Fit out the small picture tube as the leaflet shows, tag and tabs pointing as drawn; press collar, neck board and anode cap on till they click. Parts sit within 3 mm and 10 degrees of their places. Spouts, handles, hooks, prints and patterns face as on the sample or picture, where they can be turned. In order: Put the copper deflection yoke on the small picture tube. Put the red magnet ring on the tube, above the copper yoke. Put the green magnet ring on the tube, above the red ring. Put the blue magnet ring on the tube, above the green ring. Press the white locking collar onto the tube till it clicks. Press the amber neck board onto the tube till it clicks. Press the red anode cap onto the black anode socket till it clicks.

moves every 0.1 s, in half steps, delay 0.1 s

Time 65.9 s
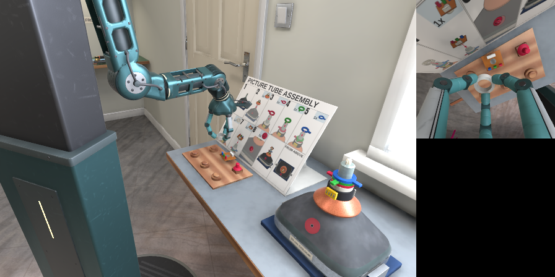C527 R515600459500600501446501416032t500474651i519511652m477513652e449538409

R547456418498514500500t500529484i466480474m536478473
R547458416498512500500m536478473
R547458416498512500500m536478473
R549458416498514500500
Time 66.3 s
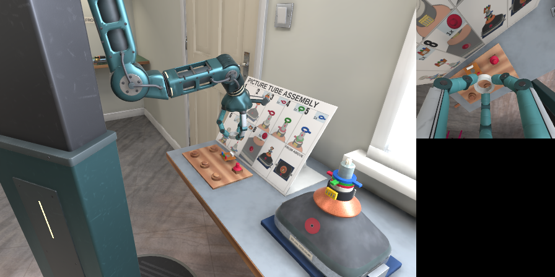C527 R524592443500600501439501421032t500475651i518511651m477513652e450538408

R549458418498514500500
R547458418498512500500
R547458418498512500500
R547458416500514500500t500526486i469483478m534479476
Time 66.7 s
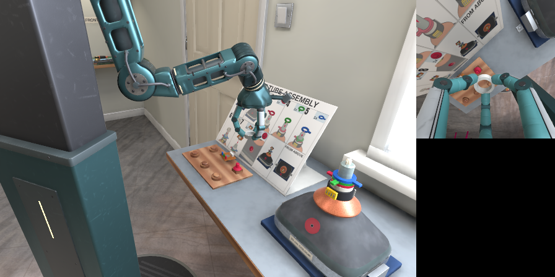C527 R536582423500600500431501428032t500475651i518511651m477513652e459537406

R547458416500514500500t500520491i475486485m527483483
R547458416498512500500i476487486m527483484
R547458416498512500500m527483484
R547458418500514500500i476487485m527482483
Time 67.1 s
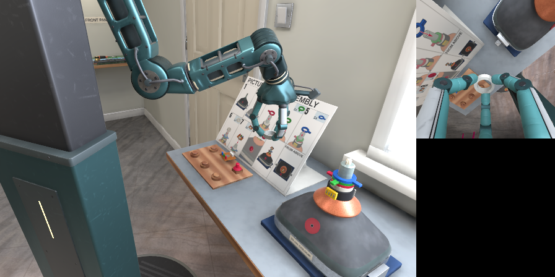C527 R546572405500600500424501435032t500474651i519511652m477513652e470533401

R547456418500514500500i476487485m527482483
R547458416498514500500i476487485m527482483
R549462416498514500500i476487485m527482483
R549468414498512500500i476487485m527482483
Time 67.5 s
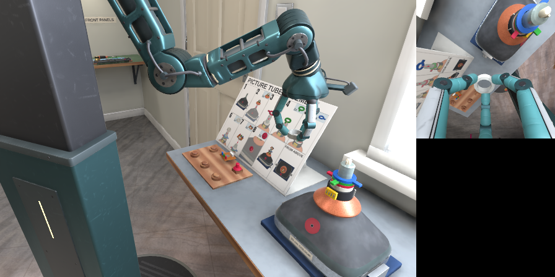C527 R557563387500600500417500444033t500474651i519511652m477513652e482527393

R549476412500512500500m527482483
R549486412500510500500i476487485m527482483
R547496416498508500500t500522490i474486484m528481482
R540508431t500525488i471484481m532479478
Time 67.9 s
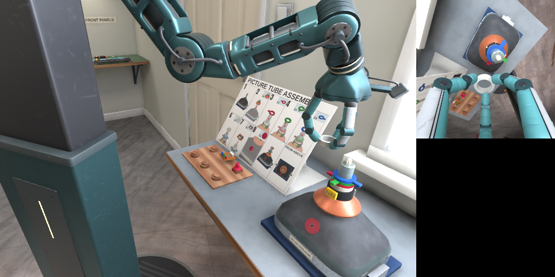C527 R567560370499600501414500450032t500474651i519511652m477513652e491520386

R530518449t500527485i468482477m535478474
R515520471500500498500t500529484i466482475m536477472
R506518492i466482475m536477472
R500512500t499526486i469483478m534478475
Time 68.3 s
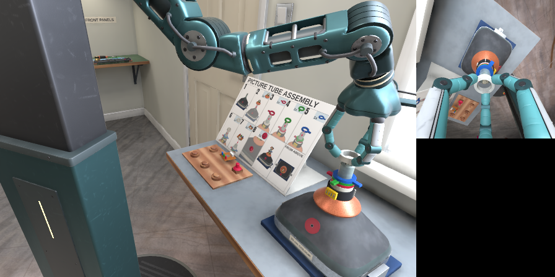C527 R572564360500600500413500451032t500475651i518511651m477513652e497513379

Rt499520490i475487485m527481482
Rt499520491i476488486m526482483
Ri476488486m526481483
Ri476488486m526481483
R500506500i476488486m527481483
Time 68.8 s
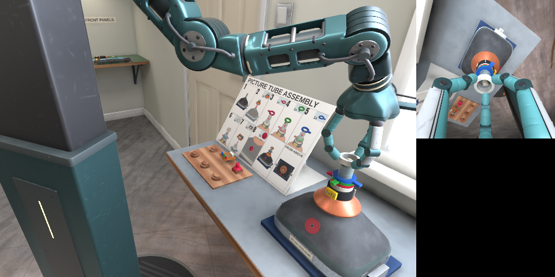C527 R572565360500600500413500451033t500474651i519511652m477513652e497513379

R500514500t499520491i476488486m526481483
R500524500t499520491i476488486m526481483
R500530500t499520491i476488486m526481483
R498528500t499520491i476488486m527481483
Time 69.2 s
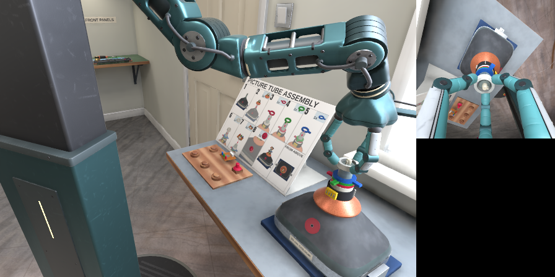C527 R572569360500600500413500451033t500474651i519511652m477513652e497513379

R498524500t499520491i476488487m527481483
R500522500t499520491i476488487m527481483
R500518500i476488486m527481482
R498520500t499522490i474487485m528480481
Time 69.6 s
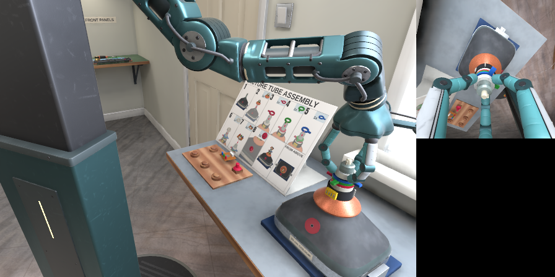C527 R572573360500600500413500451033t500474651i519511652m477513652e497513379

R500526500t499525487i471485481m531478477
Rt499528485i468483478m534477475
Rt500528485i466480474
hold
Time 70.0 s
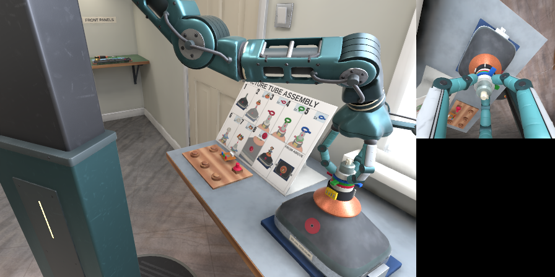C527 R572574360501600500413501451032t500475651i518511651m477513650e497512379

hold
R498512502t500515494i481489490m520488491
R498500502t500499500i500500501m501500500
R500498502i501500500m499500500
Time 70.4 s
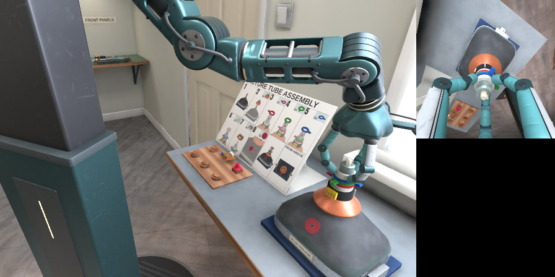C527 R572573360500600500413500451034t500474651i519511652m477514651e497513379

R500496502t500499500i501501500m499500500
R498486502t500499499i501501499m500500499
R498474500t500498500i501501500m499501500
R498460502t500490501i511507500m492504501
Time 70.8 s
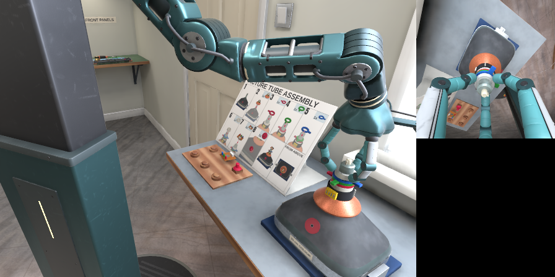C527 R572570360500600500413500451037t500472651i521512652m475514651e497513379

R496450508500498500500t500484501i516509500m487508501
R485454529500490500500t500486501i516509500m488507501
R472468551500482502500i510506500
R462486567500470502500
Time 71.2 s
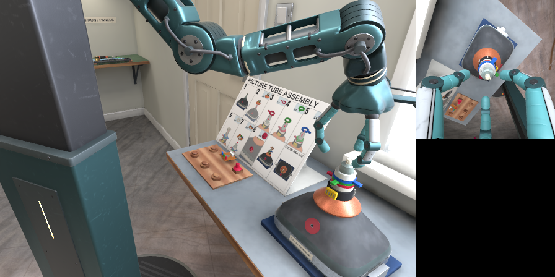C527 R570562364500600500416500446067t500457652i536521652m464521652e496515380

R460498573500462500500
R458508573500460500500
R460514571500460502500
R462518571502458502500
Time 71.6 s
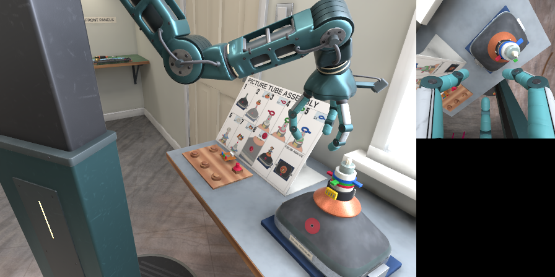C527 R561562380500600499433500425072t500456652i538522652m462522652e490521387

R462522569502458500500
R460526569502460500500
R460528569500460502500
R462530567500458502500
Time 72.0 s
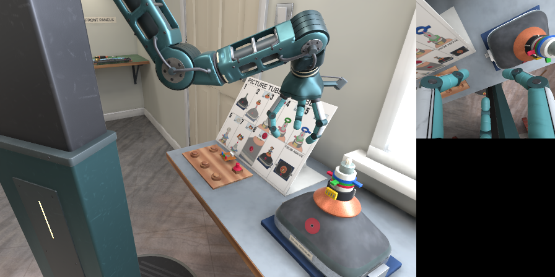C527 R551568397500600500463500407072t500456652i538522652m462522652e483527395

R464532565500458500500
R464534565502460500500
R464534567502460500500
R464534567500460502500
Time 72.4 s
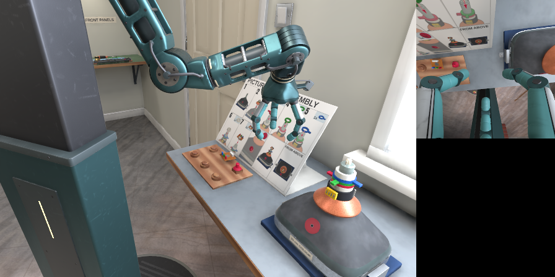C527 R543575412500600500494500400072t500456652i538522652m462522652e478530401

R462534565500458502500
R464534565502458500500
R462536565502460500500
R464534565500460500500
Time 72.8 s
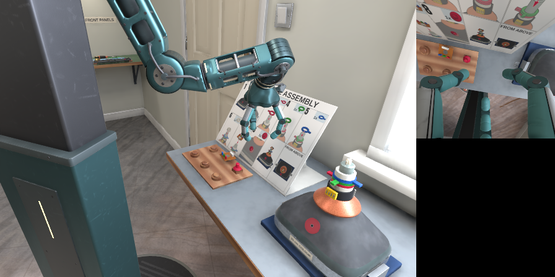C527 R535582426500600500525500403072t500456652i538522652m462522652e474532406

R464534565500460500500
R464534567500460500500
R464536565500458500500
R464538563502458500500
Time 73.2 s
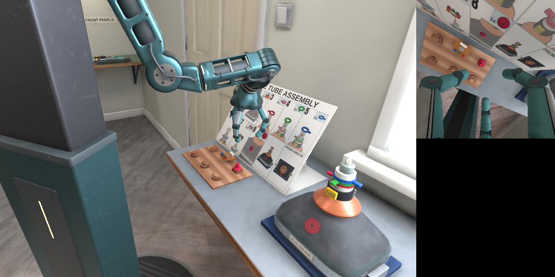C527 R527590440500600499554499416072t500456652i538522652m462522652e472533411

R466542563502460502500
R466552563500464500500
R468562559500468500500
R473564545502480500500
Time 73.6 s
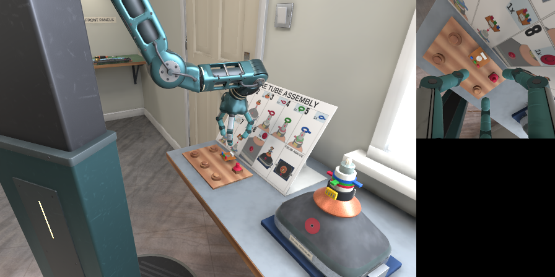C527 R519602454500600499575499434072t500456652i538522652m462522652e473531417

R485556530502492500500
R492542514
R498526504
R498512500
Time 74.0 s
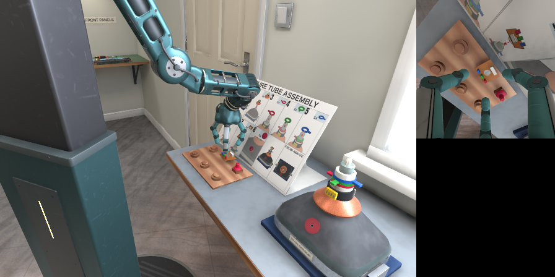C527 R517611458500600500577500437072t500456652i538522652m462522652e475530420

hold
hold
hold
R500512500t500505500i496498500m504498500
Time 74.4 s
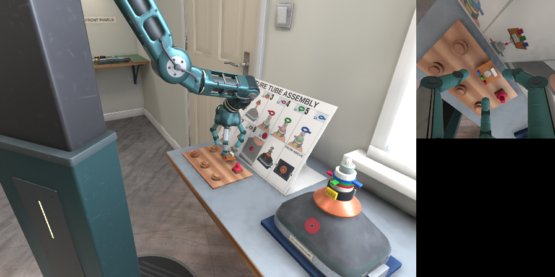C527 R517612458500600500577500436072t500456652i538522652m462522652e475530420

R502522500
R502526500m504498500
R502524500t500505500i496498500m504498500
R500524500i496498500m504498500
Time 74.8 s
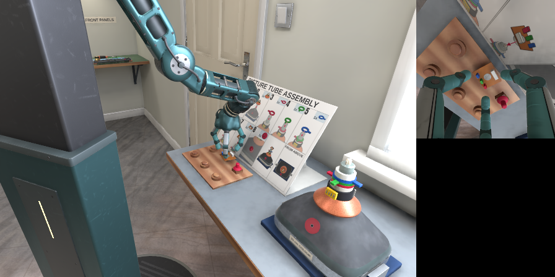C527 R517617458500600500577500436063t500461652i535520652m466520652e478528422

R500522500t500505500m504498500
R500514500t500504500i496498500m504498500
Rt500504500i496498500m504498500
Rt500504500m504498500
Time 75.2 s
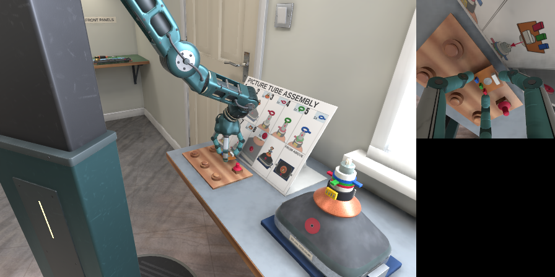C527 R517620458500600500577500436053t500466652i531518652m470518652e480527423

Rt500504500i497498500m504498500
Rt500504500i497498500m504498500
Rt500499500i499500500m501500500
Rt500504499i496498499m506497498
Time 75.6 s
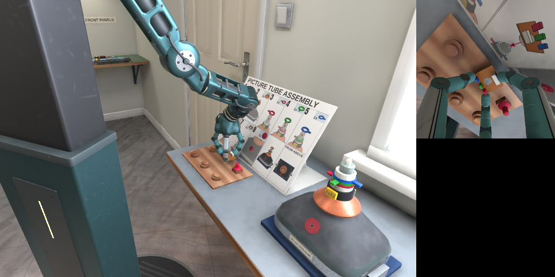C527 R517620458500600500577500436048t500469653i529516652m471517653e480527423

Rt500508497i490495497m511494496
Rt500512496i486492495m515491494
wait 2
R500488498
R502474496
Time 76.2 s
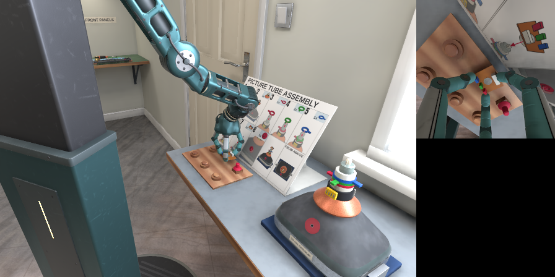C527 R517620458500600500577500436047t500470652i527516652m472516653e479527422

R508460490500498498500
R517448483500492496500
R543444477502480488500
R569446474503468480500
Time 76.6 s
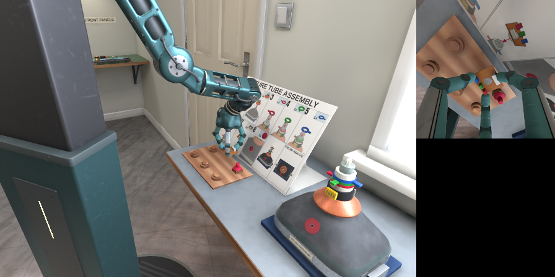C527 R519612456502600500579499438047t500470652i527516652m472516653e476530420

R583452473501456474500
R587458471499448470500
R579464465495442470500
R569468462491440474500
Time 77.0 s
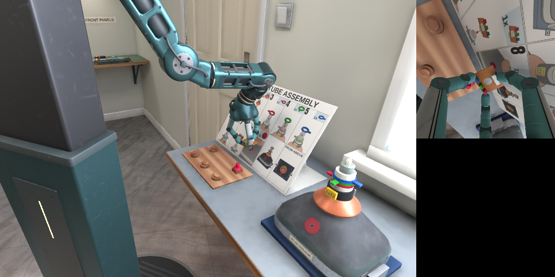C527 R539600449522597506594481470047t500470652i527516652m472516653e482527419

R557470458487438478500
R547470454483438483500
R538470453482438487500
R534468451480436491500
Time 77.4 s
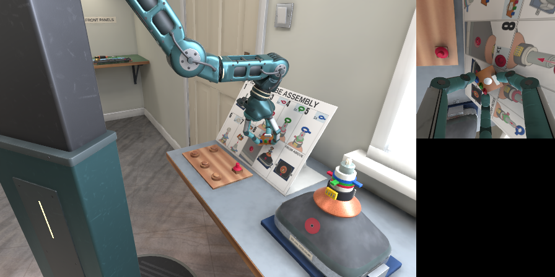C527 R551593439533594510592466517047t500470652i527516652m472516653e486525418

R528470449478438495500
R526468449476438495500
R524464445474438497500
R520462443474438499500
